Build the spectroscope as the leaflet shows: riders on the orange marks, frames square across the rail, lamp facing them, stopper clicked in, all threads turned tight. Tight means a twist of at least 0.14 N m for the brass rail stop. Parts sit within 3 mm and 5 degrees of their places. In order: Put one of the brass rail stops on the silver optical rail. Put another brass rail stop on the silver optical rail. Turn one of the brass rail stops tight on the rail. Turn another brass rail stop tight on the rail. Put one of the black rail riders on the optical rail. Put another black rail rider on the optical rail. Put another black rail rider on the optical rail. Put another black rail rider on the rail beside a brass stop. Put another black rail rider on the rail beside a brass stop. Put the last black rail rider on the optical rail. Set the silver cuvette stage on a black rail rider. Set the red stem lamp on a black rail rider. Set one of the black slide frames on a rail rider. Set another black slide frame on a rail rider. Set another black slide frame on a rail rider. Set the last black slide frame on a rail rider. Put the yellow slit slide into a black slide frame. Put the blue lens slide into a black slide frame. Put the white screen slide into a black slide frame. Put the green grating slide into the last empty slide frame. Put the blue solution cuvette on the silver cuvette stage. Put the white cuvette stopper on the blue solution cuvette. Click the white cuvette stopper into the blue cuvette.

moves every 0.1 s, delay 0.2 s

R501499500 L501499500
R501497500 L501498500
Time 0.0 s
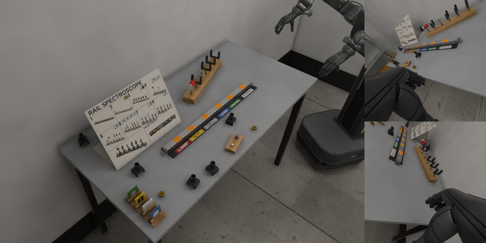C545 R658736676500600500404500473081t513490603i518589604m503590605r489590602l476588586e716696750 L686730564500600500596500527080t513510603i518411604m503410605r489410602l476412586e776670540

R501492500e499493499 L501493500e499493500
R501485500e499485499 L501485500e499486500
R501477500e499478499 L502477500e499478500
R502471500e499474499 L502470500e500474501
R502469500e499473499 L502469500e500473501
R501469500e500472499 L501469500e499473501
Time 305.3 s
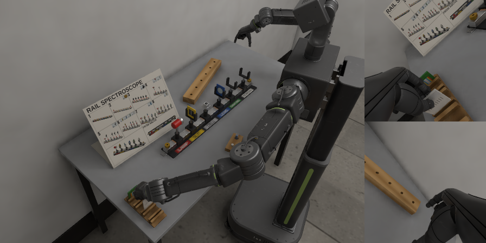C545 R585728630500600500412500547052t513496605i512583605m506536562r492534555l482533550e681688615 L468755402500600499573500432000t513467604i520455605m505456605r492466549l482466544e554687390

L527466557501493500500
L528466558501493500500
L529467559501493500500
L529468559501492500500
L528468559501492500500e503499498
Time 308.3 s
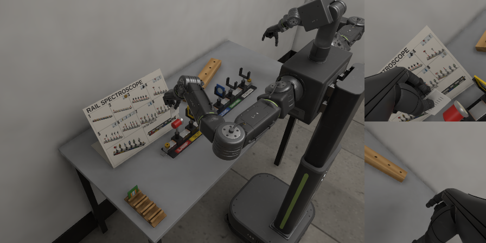C545 R624729634500600500426500568052t513496605i512583605m506536562r492534555l482533550e714688594 L492722491500600499573499432000t513467604i520455605m505455605r492464547l482464543e537681405

L525498525500512499500
L538498540499518499500
L546498548499522498500
L550497552499524498500
L552497553499525498500
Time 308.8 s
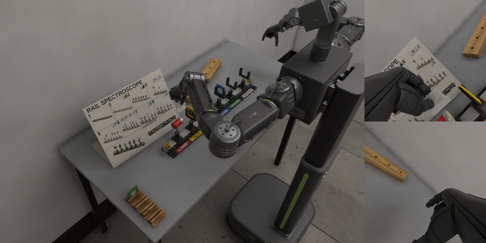C545 R624728634500600500426500568052t513496605i512583605m506536562r492534555l482533550e714688595 L502722502501600498560498420000t513467604i520455605m505455605r492464547l482464543e532684410

L552497553500525498500
L552497553500525497500e472514553
L552497553500525497500e474513558
L552497553500525497500e478510564
L552497553500525497500e482504566
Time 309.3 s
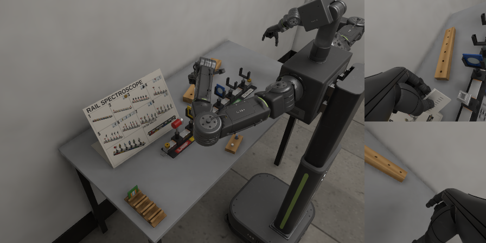C545 R624729634500600500426500568052t513496605i512583605m506536562r492534555l482533550e714688594 L524721525503600496527495404000t513467604i520455605m505455605r492464547l482464543e520690430

L551497553500525497500e486500567
L550498551501524497500e491500565
L547499548501523497500e496503563
L546500547501522497500e501503563
L546503546501522497500
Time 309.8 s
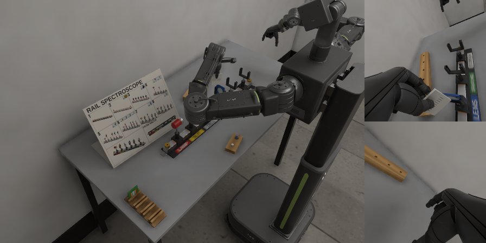C545 R625729634500600500426500568052t513496605i512583605m506536562r492534555l482533550e714688594 L545720547506600494491494401000t513467604i520455605m505455605r492464547l482464543e514692458

L547504549501523497500
L548506550502523496500
L550507552502524496500
L550507552502524496500
L550507551502524496500e534504565
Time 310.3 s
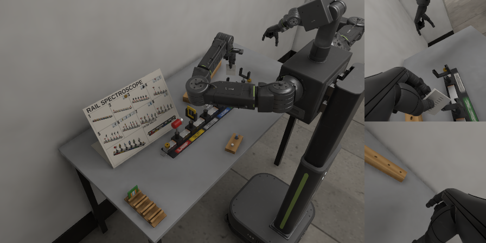C545 R625729634500600500426500568052t513496605i512583605m506536562r492534555l482533550e714688594 L568722571508599491455496411000t513467604i520455605m505455605r492464547l482464543e519694487

L547509548502522496500e535497558
L536514537502517497500e530498544
L524518525502511498500e522505527
L511515512e512507513
hold
